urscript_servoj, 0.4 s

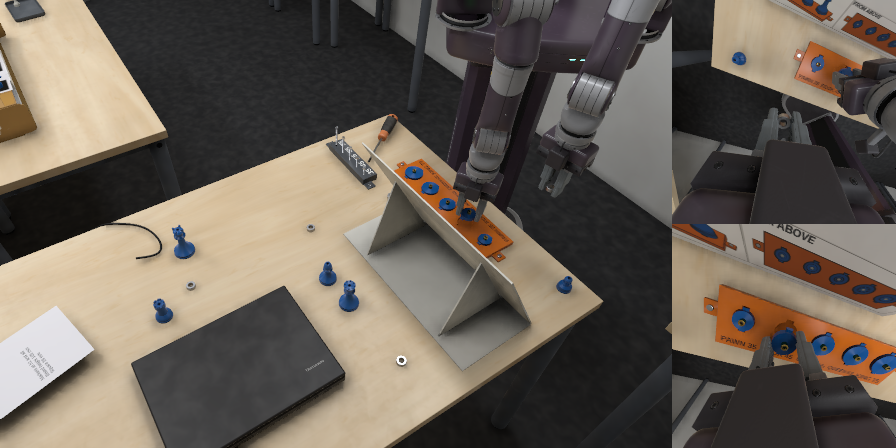R joints -11 59 22 100 17 -1 14, 385 -124 51, 0 0 -100, -33 -94 0, 34. L joints -25 38 23 91 -1 28 -14, 433 14 200, 0 1 -100, -64 -77 0, 19. Torso joints 792. Base. Camera 1259 -328 942, -66 -9 -75, -14 99 0
servoj([-0.2001, 1.0344, 0.3802, 1.7400, 0.2887, -0.0147, 0.2528]) # right
rq_move(162) # right
servoj([-0.4432, 0.6625, 0.4047, 1.5847, -0.0099, 0.4949, -0.2371]) # left
rq_move(203) # left
set_torso([0.792])
set_base([0.000, 0.000, 0.0000])

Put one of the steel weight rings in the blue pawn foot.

servoj([-0.1956, 1.0554, 0.4901, 1.6129, 0.2597, -0.0174, 0.2861]) # right
rq_move(255) # right
rq_move(254) # left
set_base([0.000, 0.000, 0.0001])
